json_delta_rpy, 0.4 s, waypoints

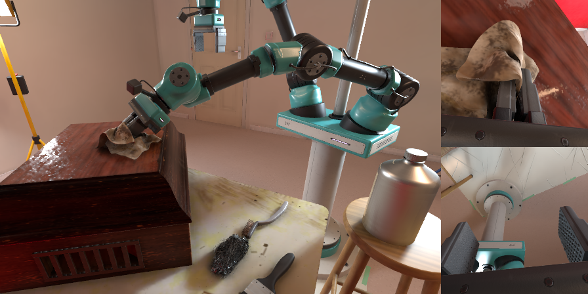R 617 -177 430, 0 0 -100, 18 -98 0, 94. L 981 -14 253, 80 -17 -57, 6 -93 35, 4. Camera 1115 573 471, -53 -73 -43, -81 59 -1

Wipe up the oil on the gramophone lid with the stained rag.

{"right": {"position": {"x": 0.1, "y": 0.0, "z": 0.0}}, "left": {"position": {"x": 4.7, "y": 4.5, "z": -6.1}, "rotation": {"roll": 0.0, "pitch": 0.0, "yaw": -0.1}, "grip": 0.07}}
